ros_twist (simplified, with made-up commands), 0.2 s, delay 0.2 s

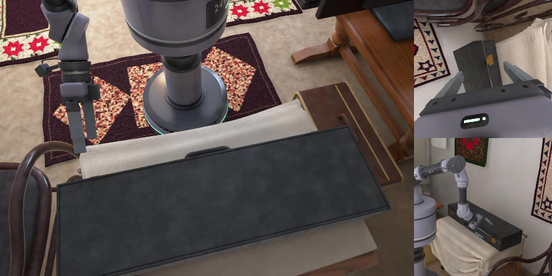R 71 -532 771, 39 -63 -67, -46 50 -73, 110. Camera 478 -660 1412, -21 39 -90, 87 49 1

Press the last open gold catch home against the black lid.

twist: {linear: {x: 0.000, y: 0.000, z: 0.000}, angular: {x: 0.00, y: 0.00, z: 0.00}}
gripper: {position: 0.110}
